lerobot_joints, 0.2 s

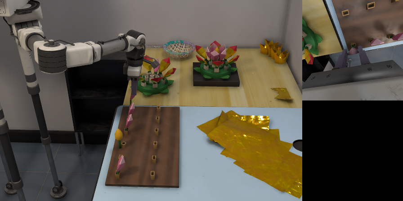R joints 56 96 -97 118 95 -84 54, 658 12 116, -6 -1 -100, 12 -99 0, 34. Torso joints 606. Base. Camera 999 -1337 942, -17 83 -54, 98 18 -3
{"j1.pos": 56.5, "j2.pos": 96.0, "j3.pos": -96.7, "j4.pos": 117.7, "j5.pos": 95.0, "j6.pos": -83.5, "j7.pos": 53.6, "grip.pos": 31, "t1.pos": 606.1, "forward.pos": 0.0, "left.pos": 0.0, "turn_left.pos": 0.0}

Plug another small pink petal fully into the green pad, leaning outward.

{"j1.pos": 54.9, "j2.pos": 99.8, "j3.pos": -91.1, "j4.pos": 116.7, "j5.pos": 101.1, "j6.pos": -86.9, "j7.pos": 55.6, "grip.pos": 30, "t1.pos": 606.5, "forward.pos": 0.1, "left.pos": 0.1, "turn_left.pos": 0.0}
